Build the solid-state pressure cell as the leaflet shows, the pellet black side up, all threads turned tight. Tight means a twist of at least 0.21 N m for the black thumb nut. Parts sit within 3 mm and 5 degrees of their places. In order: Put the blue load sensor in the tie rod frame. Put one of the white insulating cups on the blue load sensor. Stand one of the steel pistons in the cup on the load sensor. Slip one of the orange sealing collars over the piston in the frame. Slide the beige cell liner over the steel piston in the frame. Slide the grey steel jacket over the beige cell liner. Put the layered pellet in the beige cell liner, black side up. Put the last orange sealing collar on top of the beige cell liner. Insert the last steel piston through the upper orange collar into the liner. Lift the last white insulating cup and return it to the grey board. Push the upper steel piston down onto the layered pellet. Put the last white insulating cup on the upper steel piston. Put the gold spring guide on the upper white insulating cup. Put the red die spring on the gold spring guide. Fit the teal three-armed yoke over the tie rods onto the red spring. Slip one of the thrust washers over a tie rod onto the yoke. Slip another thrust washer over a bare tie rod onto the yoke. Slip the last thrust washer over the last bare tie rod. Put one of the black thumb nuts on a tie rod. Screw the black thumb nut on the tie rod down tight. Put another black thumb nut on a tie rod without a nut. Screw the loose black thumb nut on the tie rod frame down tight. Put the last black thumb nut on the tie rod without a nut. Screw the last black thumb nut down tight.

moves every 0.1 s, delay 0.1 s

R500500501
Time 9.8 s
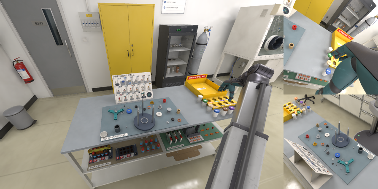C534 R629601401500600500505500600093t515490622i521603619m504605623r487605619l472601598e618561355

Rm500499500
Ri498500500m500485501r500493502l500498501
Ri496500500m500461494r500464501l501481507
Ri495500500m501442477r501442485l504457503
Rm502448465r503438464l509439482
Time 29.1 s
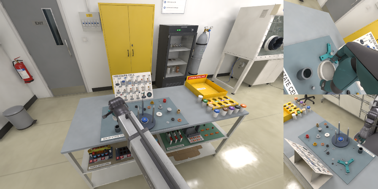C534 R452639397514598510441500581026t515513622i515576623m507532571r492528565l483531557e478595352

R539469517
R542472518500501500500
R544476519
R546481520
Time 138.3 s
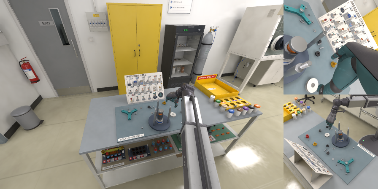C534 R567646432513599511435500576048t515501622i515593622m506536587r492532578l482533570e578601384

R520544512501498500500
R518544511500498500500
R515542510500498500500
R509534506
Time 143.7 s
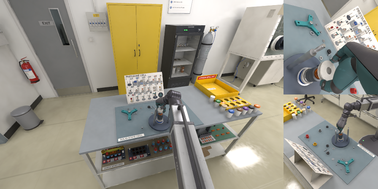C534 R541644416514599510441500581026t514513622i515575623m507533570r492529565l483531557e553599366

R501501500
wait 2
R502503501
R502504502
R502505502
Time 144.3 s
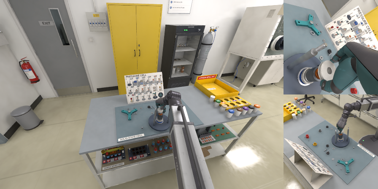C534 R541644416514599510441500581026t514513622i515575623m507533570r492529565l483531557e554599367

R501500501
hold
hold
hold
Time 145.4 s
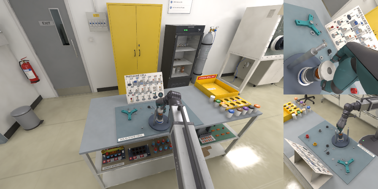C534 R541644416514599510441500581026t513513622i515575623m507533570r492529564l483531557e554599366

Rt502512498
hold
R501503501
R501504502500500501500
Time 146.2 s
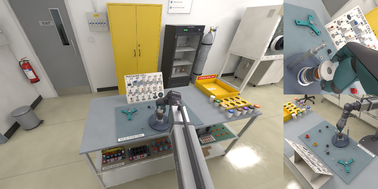C534 R541645416514599510441500581026t514513622i515575623m507533570r492529564l483531557e554599367

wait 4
R501502501
hold
hold
hold
R501504501500500501500
R501506502
R501500501
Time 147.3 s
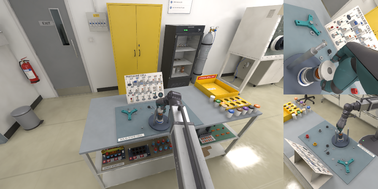C534 R542645416513599510441499581026t513513622i515575623m507533570r492529564l483531557e554600367

R501500502
hold
hold
hold
hold
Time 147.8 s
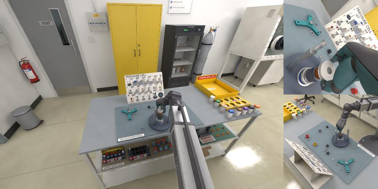C534 R542645417513599510441499581026t514513622i515575623m507533570r492529564l483531557e554599367

hold
R501500501500500501500
hold
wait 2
R501489501
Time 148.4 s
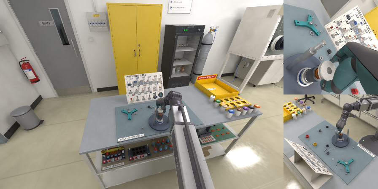C534 R542645417512599510441499581026t514513622i515575623m507533570r492529564l483531557e555599367

R501476501
R502464501
R505457503
R514457508
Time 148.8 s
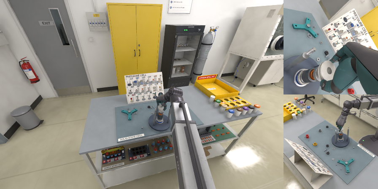C534 R542633417512599510441499581026t514513622i515575623m507533570r492529564l483531557e555587368

R523465514500499500500
R531488519500497500500
R534512521500497500500
R531530519500497500500
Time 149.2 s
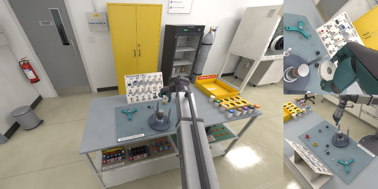C534 R554624424512599511439499579026t514513622i515575623m507533570r492529564l483531557e566582376

R527539517500497500500
R522543514500498500500
R520544513501498500500
R519545512501497499500
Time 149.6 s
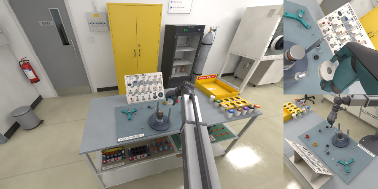C534 R564643431511599511436498576026t514513622i515575623m507533570r492529564l483531557e576597382

R519546512500497499500
R518545511500498500500
R517544510500498500500
R514542509
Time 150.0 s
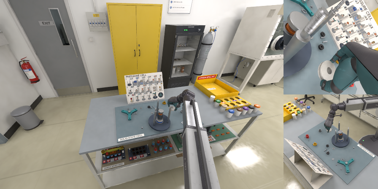C534 R572660435511599512433499574026t514513622i515575623m507533570r492529564l483531557e583614388

R510539507500499500500
R507531504
R503521502
R501510501
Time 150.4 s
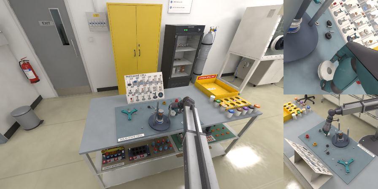C534 R575676438511599512432499573026t514513622i515575623m507533570r492529564l483531557e586626390

R500503500
hold
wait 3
R500499500
hold
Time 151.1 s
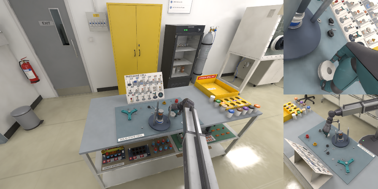C534 R575677438511599512432499573026t514513622i515575623m507533570r492529564l483531557e586627390

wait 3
R501502500
R502504500
R502504500
R500500500
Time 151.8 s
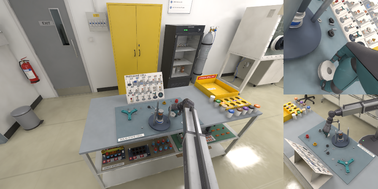C534 R575678438511599512432499573026t514513622i515575623m507533570r492529564l483531557e586627390

hold
hold
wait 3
Rt500511498i502487499
R501499501t500504500i501495500r500500499
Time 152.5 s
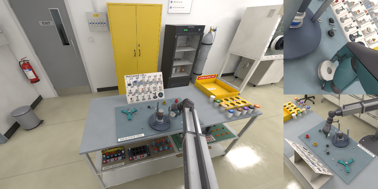C534 R575678437511599512432499573026t514513622i515576623m507533570r492529564l483531557e586627390

Rt500499500i499500500r500500499l500500499
R501498500i499500500r499500500l499500500
R500498500t500499500i500501500r499500500l500500501
R500497500r500500501l500500501
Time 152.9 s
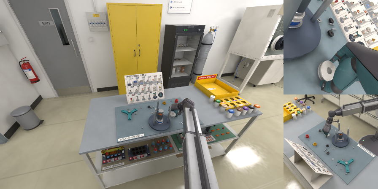C534 R575678438511599512432499573029t514511623i514577623m507533570r491529565l482531556e586627390

R500493500t500498500i500502500r501500500
R501487500t500495500i500507500m500500504r500500502l501500502
R501479500t501494499i500509499m500501510r500501505l501499505
R501473500t501497499m500501511r500501506l500501507
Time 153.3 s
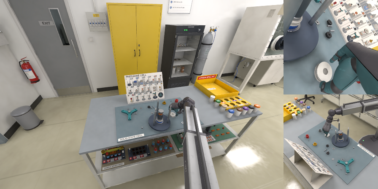C534 R576670437511599512432499573038t514506622i515585623m507533576r492529568l483530560e586622390

R501474501t501500500m499502511l500500508
R501481501500499500500i500502500m499503508r500501503l500502508
R500489501r499501503l500501506
R500497500500500500500t500501500r499501503l500502505
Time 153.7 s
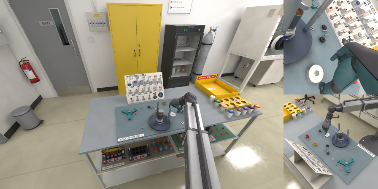C534 R576663438511599512431499573040t515507622i515588622m506536585r492531574l482531567e586614390

Rm500501502r499501503l500501502
Rr500501503l500501502
Rl500501502
hold
Rt505502501i500502500m500501501
Rt527516500i501517496m499510516r499501506l500501502
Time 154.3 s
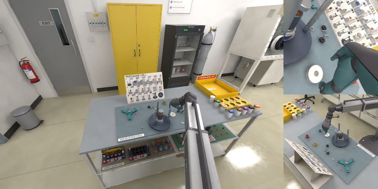C534 R576663438511599512431499573039t518508623i515589622m506537587r491532578l481532570e586614390

Rt549540490i504537485m497547536r496523531l497508516
Rt551563472i507544476m497586527r492569538l487537532
Rt526574457i509537473m499596499r492597515l480573519
Rt497562460i508520481m501567482r495587487l482578495
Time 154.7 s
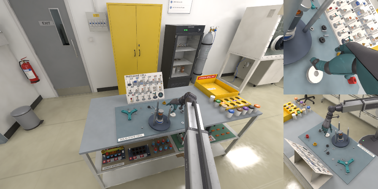C534 R576663438511599512431499573043t575565600i521632601m503613621r484590618l472566602e586614390

Rt482539473l487553480
Rt485515491i501499501m501507494
Rt493497504i495479519m500485510r500497502l498504496
Rt493480512i491447530m499439518r501464520l500487511
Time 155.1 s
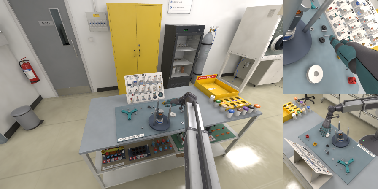C534 R576663438511599512431499573018t557600578i523630604m504635610r483636599l459618583e586614390

Rt485466512i493422524m500409499r505415511l509447519
Rt473456503i497434510m502414474r508406484l518422498
Rt472463495i500461499m504448464r507429464l518431479
Rt480474495l515464474
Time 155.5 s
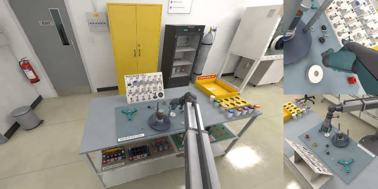C534 R576663438511599512431499573000t534559585i517558621m506542596r490541595l472543590e586614390

Rt489487498i500495499l508489482
Rt495497497i500497499r501498494l503497492
R500494500t497497498i500496499l502499497
R498483499i500496499l501499498
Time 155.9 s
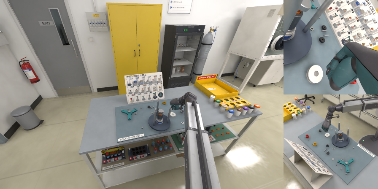C534 R576662437511599512431499573000t522547581i517553620m506536587r491532579l480533572e586614390

R492471494500501500500
R485462488500503500500
R478458484500503500500l500500499
R474458482500503500500
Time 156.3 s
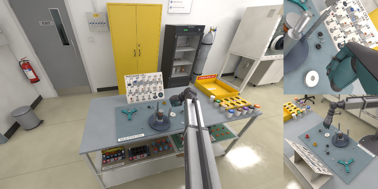C534 R569647433512599512434499575000t522545580i518550619m506536587r492532579l481532571e580600384

R473461480500504500500
R472462480500504500500
R470461479499504500500
R469463478499503500500
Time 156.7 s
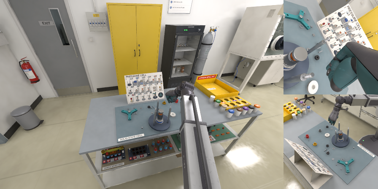C534 R555627422513599511439499579000t522545580i518550619m506536587r492532578l481532571e568586375

R470476479500503501500
R472497481500502501500
R480519486
R489535493499500500500
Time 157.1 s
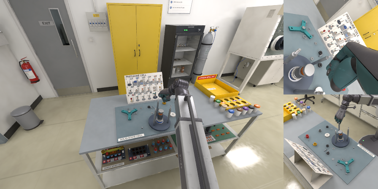C534 R545627415513599511441499581000t522545580i518550619m506536587r492532578l481532571e557585366

R497537499
R500529501
R501518500
R501507500
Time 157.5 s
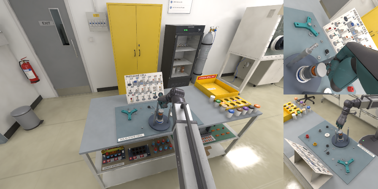C534 R544639414513599510441499581000t522545580i518550619m506536587r492532578l481532571e556595365

hold
R501500501
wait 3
R500502501
R500504502
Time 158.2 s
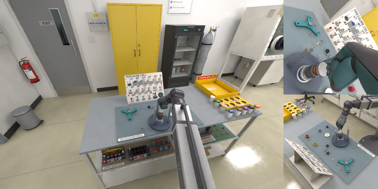C534 R544640415513599510441499581000t522545580i518550619m506536587r492532578l481532571e556596365

R501505503
R501506503
R501506503
R501505503
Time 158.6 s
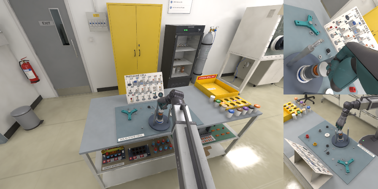C534 R544643416513599510441499581000t522545580i518550619m506536587r492532578l481532571e556597366

R501505503
R501505502
R501505502
R500504501
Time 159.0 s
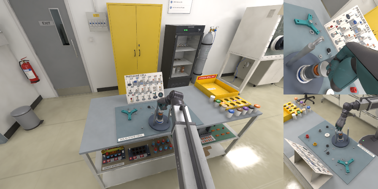C534 R544645416513599510441499581000t522545580i518550619m506536587r492532578l481532571e556599367

R500503500
R500503499
R499503499
R499503499
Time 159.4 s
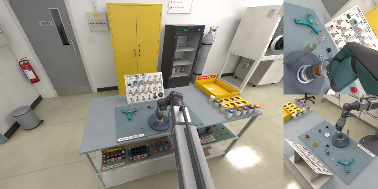C534 R544645416513599511441499581000t522545580i518550619m506536587r492532578l481532571e556600366

R500504499
R500505499
hold
hold
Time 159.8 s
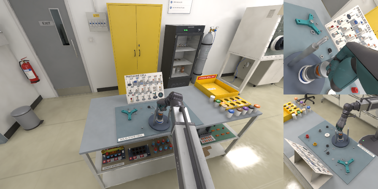C534 R543646416512599511441499581000t522545580i518548619m506536587r492532578l481532571e556600366

hold
R501505501i500502501
R501506501
R501507502
R501508502i499504501
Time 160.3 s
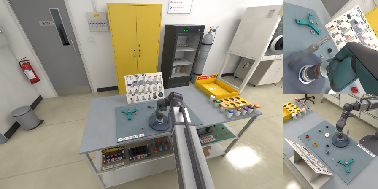C534 R543646416512599511441499581000t522545580i518547619m506536587r492532578l481532571e556601366

R501509502
R501508502i499505502
R501509502
R500508502i499506502
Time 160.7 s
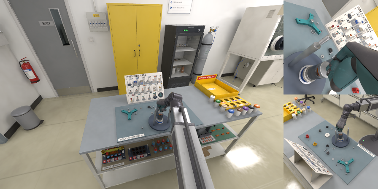C534 R543647416512599511441499581000t522545580i518547618m506536587r492532578l481532571e556602367

R500509502
R500510502
R501511502
Ri498509503
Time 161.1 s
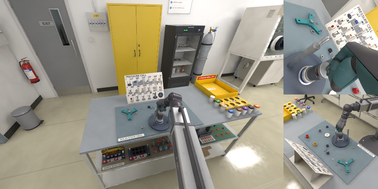C534 R543648417512599511441498581000t522545580i518545618m506536587r492532578l481532571e555602367

R501501501500500500500i498511503
Ri498512504
R500502501
Ri498511503
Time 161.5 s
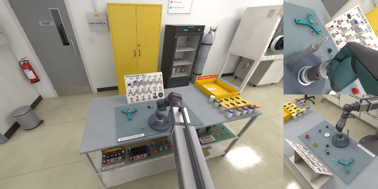C534 R543647417512599511441498581000t522545580i517552620m506536587r492532578l481532571e555602367

Ri499508502
Ri499503501
hold
Ri500499500
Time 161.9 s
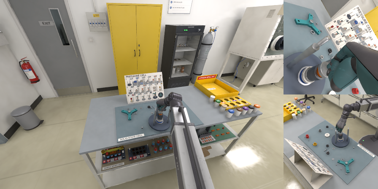C534 R543647417512599511441498581000t522545580i517555621m506536587r492532578l481532571e555602366

hold
R501503501i500499499
Ri500501500
Ri500498499
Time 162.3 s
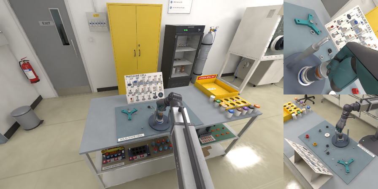C534 R543647417512599511441498581000t522545580i517553620m506536587r492532578l481532571e555602367

hold
hold
hold
R502497500i500498499
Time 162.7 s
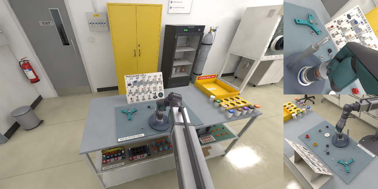C534 R543647417512599511441498581000t522545580i517552620m506536587r492532578l481532571e555602367

R503491499i500497499
R502484499i500500501
R501480499i500501501
R501486500i500499500
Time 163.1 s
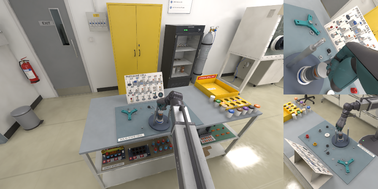C534 R543642416512599511441498581000t522545580i518551620m506536587r492532578l481532571e556596366

hold
hold
hold
hold
R501489500
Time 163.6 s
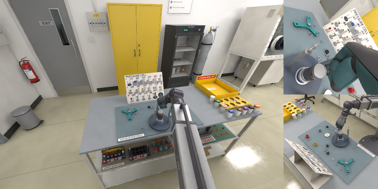C534 R543640416512599511441498581000t522545580i518550619m506536587r492532578l481532571e556595366

R501477500
R501468500
R501463501
R501469501
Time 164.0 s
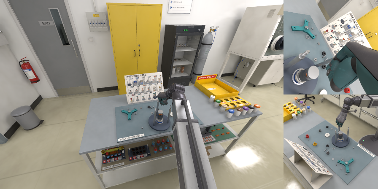C534 R543625416512599511441498581000t522545580i518550619m506536587r492532578l481532571e556584366

R502479501
R502490501
R501497501
hold
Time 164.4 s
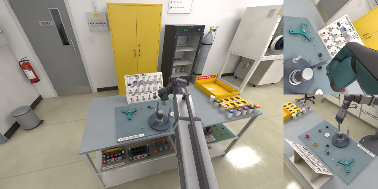C534 R543621416512599511441498581000t522545580i518550619m506536587r492532578l481532571e556580367

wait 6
Rt499500502i499503501
Rt498497516i498516504
Rt496479535i497535503
Rt494458539i498546499l501500500
Rt495448527i500539496
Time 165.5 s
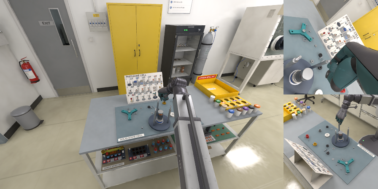C534 R543621416512599511441498581002t519537604i515573623m506536587r492532578l481532571e556580367

Rt498464510
Rt499480500l501500500
hold
hold
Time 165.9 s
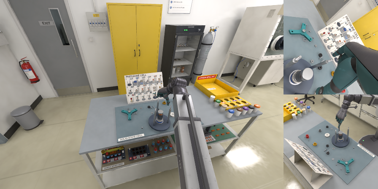C534 R543621416512599511441498581062t515493622i516603619m506536587r492532578l481532571e556580367

R510499506t500504500i500497501
R520499513500499500500t500508500i500493502
R529505519500498500500t500506500i499491503
R533513522500497500500t500505500i500492502
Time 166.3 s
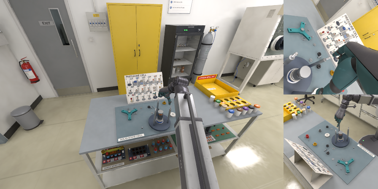C534 R551622421512599511440498580055t515497622i516598620m506536587r492532578l482532571e563580372

R531525521500497500500t500505500i500499500
R527535518500497500500t500504500i500498500
R523541516500497500500i500499500r500499499
R521542514500498499500t500506501i500493502m500499497r500499496l501500497
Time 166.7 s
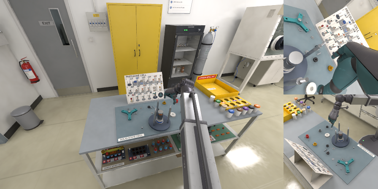C534 R561633428511599511436498577049t515501622i515594621m506536587r492532578l482532571e574591380

R520543514500498499500t500501500i500505499m501500500r500500499l501500500
R520543513500497500500t500499500i500503500m500500501
R518543513500497500500t500498500i500501500
R517542512
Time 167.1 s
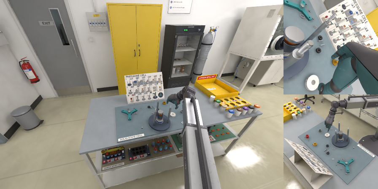C534 R570652434511599511433499574048t515503622i515596621m506536587r492532577l482532570e582607387

R515542510500498499500
R511538507
R506529504501499500500
R503519502
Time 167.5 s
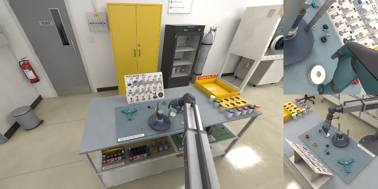C534 R575669438511599512431499573047t515502622i515593622m506536587r492532578l482532570e586621390

R501511501
hold
R500500500
hold
